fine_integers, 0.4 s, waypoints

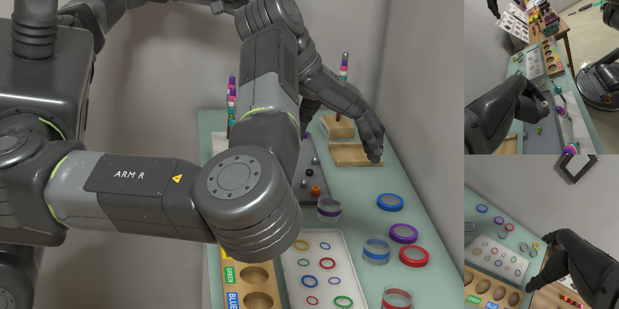R 471 -98 1055, 0 0 -100, 100 0 0, 96, tips 15 -12 123, 21 106 124, 4 106 125, -13 107 122, -28 104 102. L 406 321 921, -17 -4 -99, -21 98 0, 5, tips 15 -32 125, 16 -59 126, 7 -44 71, -10 -41 63, -21 -40 57. Base. Camera 235 -1071 1584, 8 87 -48, 100 -7 4
47115,-9812,105478,-22222,-22198,46,9600,1493,-1203,12307,2112,10564,12424,394,10632,12533,-1255,10668,12163,-2816,10435,10223,40567,32109,92083,3116,-29548,272,516,1485,-3160,12467,1555,-5943,12582,656,-4409,7119,-957,-4095,6305,-2086,-3997,5706,0,0,0

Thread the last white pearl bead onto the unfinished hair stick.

47106,-9817,105450,-22224,-22205,34,9600,1492,-1200,12307,2112,10562,12425,393,10631,12533,-1256,10666,12164,-2816,10434,10224,37573,29216,98490,3887,-29383,433,0,1505,-3416,12461,1557,-5699,12510,651,-4399,7096,-964,-4058,6325,-2058,-3996,5704,-13,-5,1
